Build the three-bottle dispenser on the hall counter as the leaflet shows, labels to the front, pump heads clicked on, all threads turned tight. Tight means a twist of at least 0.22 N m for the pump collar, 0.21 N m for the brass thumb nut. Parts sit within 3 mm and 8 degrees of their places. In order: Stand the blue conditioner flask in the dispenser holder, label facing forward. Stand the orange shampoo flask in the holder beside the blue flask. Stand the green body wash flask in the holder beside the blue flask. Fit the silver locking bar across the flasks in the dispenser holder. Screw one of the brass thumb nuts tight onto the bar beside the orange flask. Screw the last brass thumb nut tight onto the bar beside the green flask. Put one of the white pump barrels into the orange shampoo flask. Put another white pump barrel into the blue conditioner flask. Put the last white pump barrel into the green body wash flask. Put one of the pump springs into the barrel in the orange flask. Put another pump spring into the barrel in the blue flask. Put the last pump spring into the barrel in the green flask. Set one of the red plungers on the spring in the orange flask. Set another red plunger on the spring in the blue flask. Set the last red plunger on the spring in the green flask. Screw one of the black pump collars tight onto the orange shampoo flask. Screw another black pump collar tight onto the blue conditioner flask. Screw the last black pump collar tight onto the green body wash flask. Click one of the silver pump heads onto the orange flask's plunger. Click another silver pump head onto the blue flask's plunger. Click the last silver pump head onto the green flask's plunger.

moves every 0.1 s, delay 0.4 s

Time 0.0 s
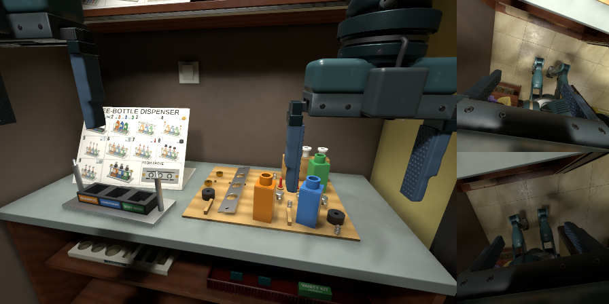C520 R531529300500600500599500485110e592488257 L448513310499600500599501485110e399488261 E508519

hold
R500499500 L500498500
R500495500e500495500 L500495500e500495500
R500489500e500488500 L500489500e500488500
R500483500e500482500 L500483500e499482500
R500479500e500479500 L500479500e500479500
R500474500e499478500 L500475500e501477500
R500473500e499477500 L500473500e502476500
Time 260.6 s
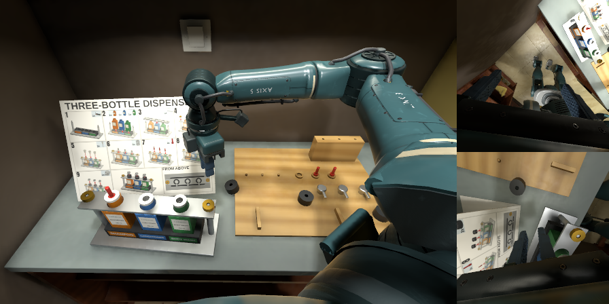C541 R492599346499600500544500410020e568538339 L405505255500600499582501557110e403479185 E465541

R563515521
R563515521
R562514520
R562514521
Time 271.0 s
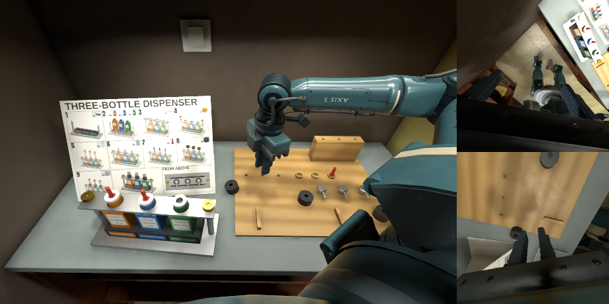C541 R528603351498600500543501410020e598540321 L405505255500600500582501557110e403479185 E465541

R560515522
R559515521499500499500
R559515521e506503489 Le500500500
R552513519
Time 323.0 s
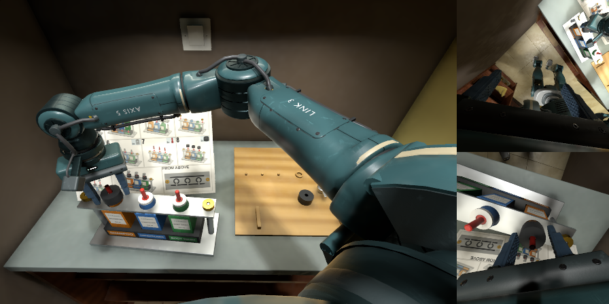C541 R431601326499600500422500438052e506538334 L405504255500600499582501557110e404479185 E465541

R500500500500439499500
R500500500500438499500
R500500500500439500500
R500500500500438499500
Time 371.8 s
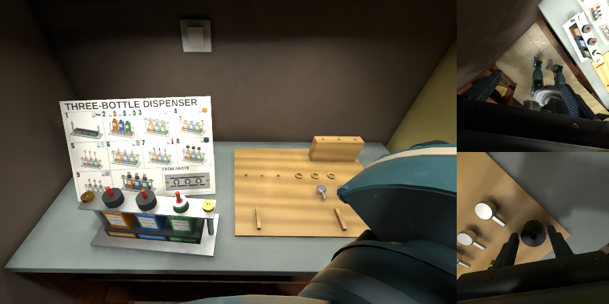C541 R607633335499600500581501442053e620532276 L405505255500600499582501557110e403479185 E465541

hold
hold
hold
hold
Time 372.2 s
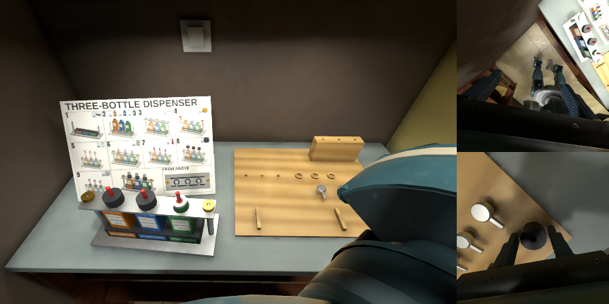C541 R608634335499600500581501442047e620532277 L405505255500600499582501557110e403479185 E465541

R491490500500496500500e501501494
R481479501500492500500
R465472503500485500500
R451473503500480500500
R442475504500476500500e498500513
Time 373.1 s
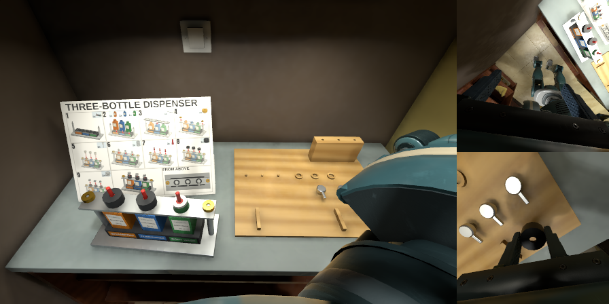C541 R591623336499600500593501462041e620531277 L405505255500600499582501557110e403479185 E465541

R439481503500474501500
R438480502500474500500
R439479499500474500500
R438479497500474501500
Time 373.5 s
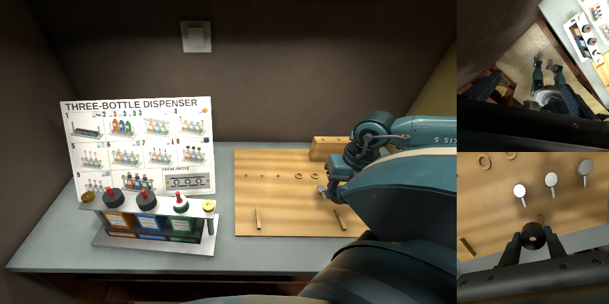C541 R566614338500600500600500499041e617534290 L405505255500600499582501557110e403479185 E465541

R438479495500474501500
R438479492500474500500
R439480490500474500500e450507548
R439480489500474500500
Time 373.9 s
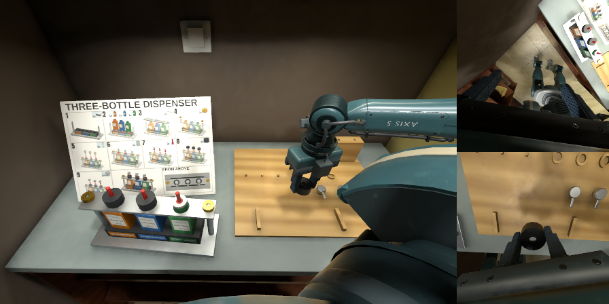C541 R543606338499600500595500532041e610538305 L405505255499600499582501557110e403479185 E465541

R440480487500474500500
R439481485500474501500
R439482486500474501500
R438485486500474501500
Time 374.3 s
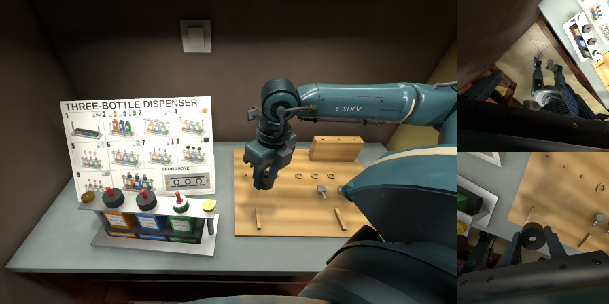C541 R515596334499600500573500568041e588542330 L405505255499600499582501557110e403479185 E465541

R440488486500475500500e436493515
R448495487500478500500
R456500489500481500500
R470506493500487501500
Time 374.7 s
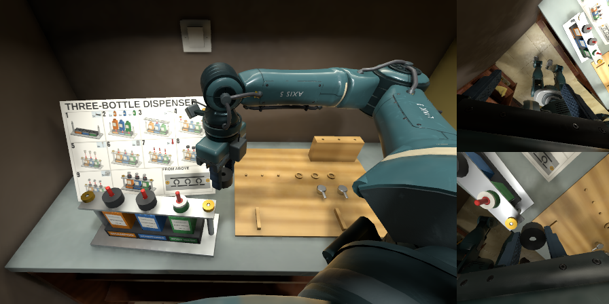C541 R490588328499600500543500590041e561542342 L405505255499600499582501557110e403479185 E465541

R481509495500491501500
R492507498
hold
hold
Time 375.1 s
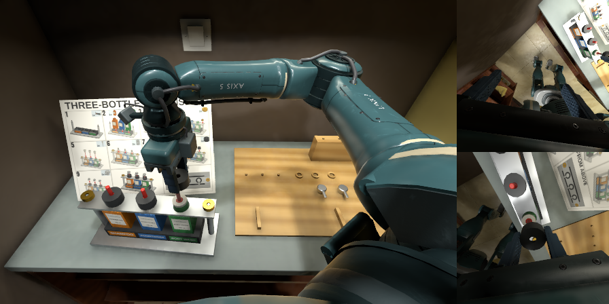C541 R469586323500600500514500599041e541540344 L405504255500600499582501557110e404479185 E465541

R500500500
hold
hold
hold
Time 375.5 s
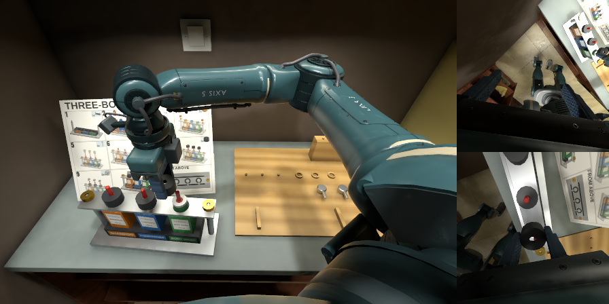C541 R466588322499600500509500600041e539541343 L405504255500600499582501557110e404479185 E465541

R502500500
R504501500
R505502500
R505503500
R505503500
R505503499
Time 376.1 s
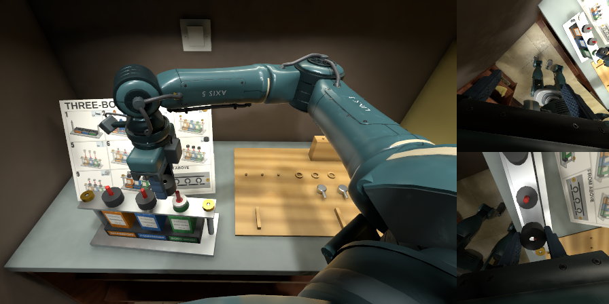C541 R466588322499600500509500600041e539541343 L405504255500600499582501557110e403479185 E465541

R505503499
R504504500
R504505501
R503505500
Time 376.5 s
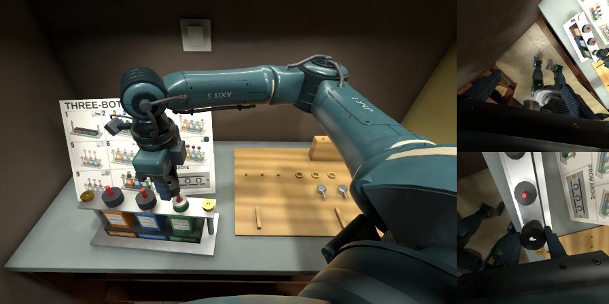C541 R468589322499600500509500600041e541542343 L405504255500600499582501557110e403479185 E465541

R503505500
R503505500
R502506500
R501506500
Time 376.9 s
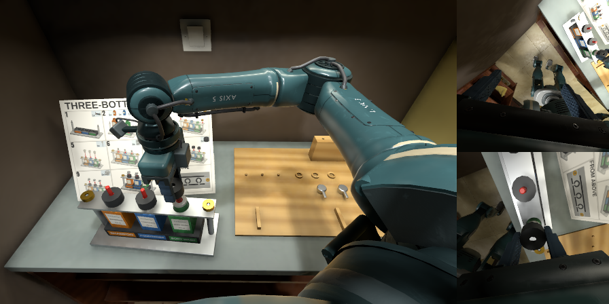C541 R470591322499600500509500600041e543542343 L405504255500600499582501557110e403479185 E465541

R501506500
R501504500
R500504500
R500503500
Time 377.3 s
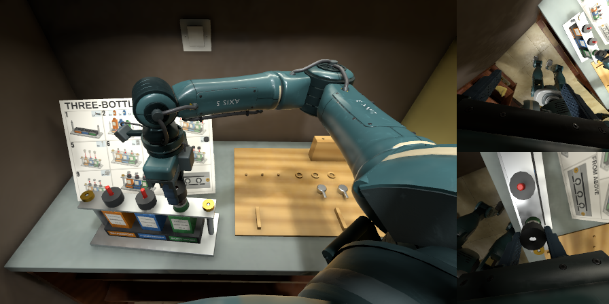C541 R471594322499600500509500600041e544544343 L405504255500600499582501557110e403479185 E465541

R500504500
R500505500
R500506500
R500506500
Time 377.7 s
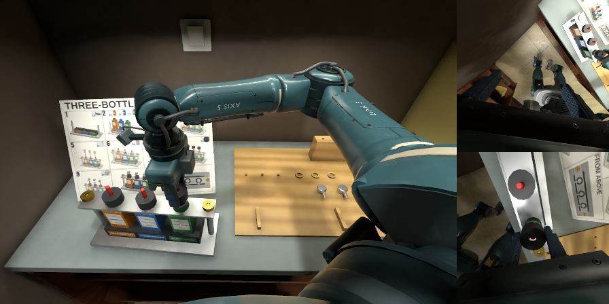C541 R471595322499600500509500600041e544545343 L405504255500600499582501557110e403479185 E465541

R500505500
R500504500
R500503500
R500504500
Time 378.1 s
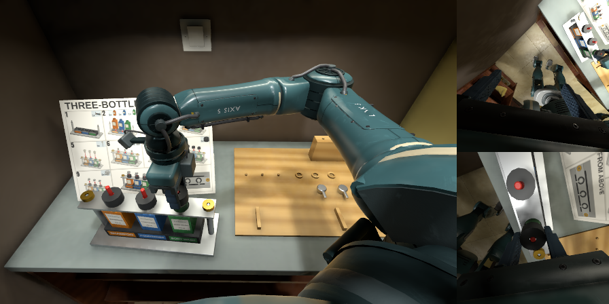C541 R471597322499600500509500600041e544546343 L405504255500600499582501557110e403479185 E465541

R500505500
R500506500
R500506499
R500506499
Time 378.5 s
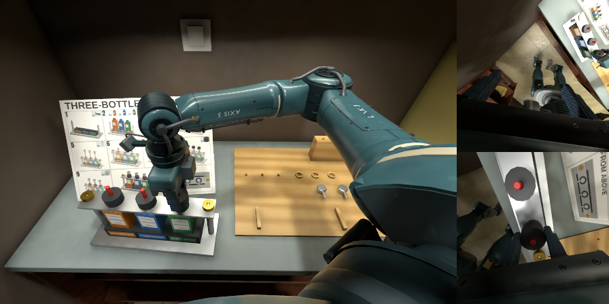C541 R471599322499600500509500600041e544547343 L405504255500600499582501557110e403479185 E465541

R500500500
hold
hold
hold
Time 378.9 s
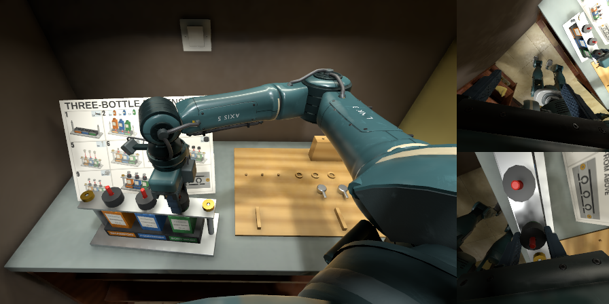C541 R471601322499600500509500600041e544547343 L405504255500600499582501557110e403479185 E465541

hold
hold
R500500500500523500505
R500500500500547500500
R499500500500558501500
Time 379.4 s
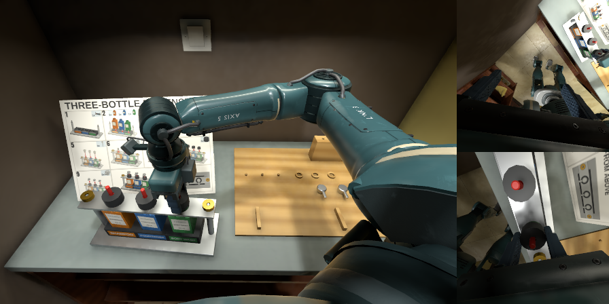C541 R471601322499600500509500600041e544547343 L405504255500600499582501557110e403479185 E465541

R499500500500560501500
R500500500500559501500
R500500500500560501500
R500500500500560501500
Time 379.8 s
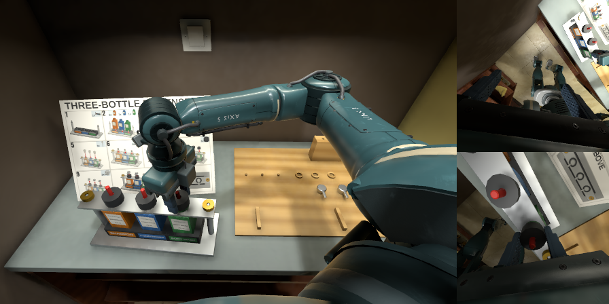C541 R471601322499600500558501581041e544548343 L405504255500600499582501557110e403479185 E465541

R499500500499560501500e501500500
R499500500499559501500
R499500500500560501500
R500500500500559501500
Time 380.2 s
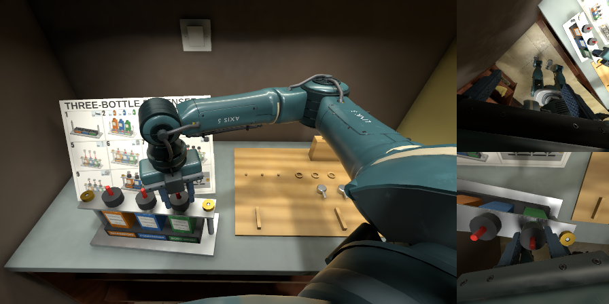C541 R471601322499600500598501521041e544550343 L405504255500600499582501557110e403479185 E465541

R500501500500559501500
R500501500500560501500
R499500500500560501500
R499501500500561501500
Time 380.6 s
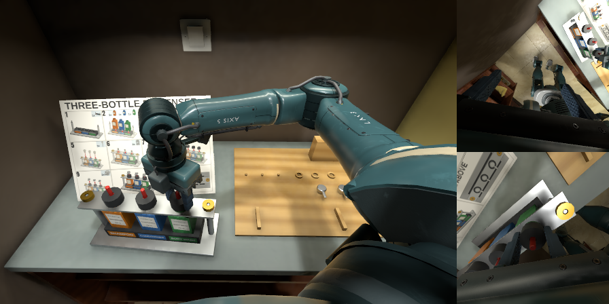C541 R471601322500600500580500440041e544551343 L405504255500600499582501557110e403479185 E465541

R500501500500560501500
R500501500500559501500
R500501500500559500500e500501500
R499501500500560500500
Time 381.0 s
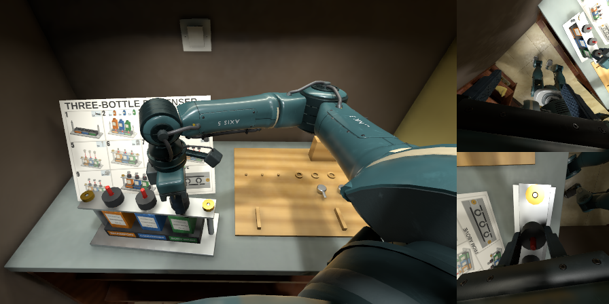C541 R471601322499600500497500400041e544554342 L405504255500600499582501557110e403479185 E465541

R499501500500560501500
R500501500500560501500
R499501500500560501500
R499501499499559501500
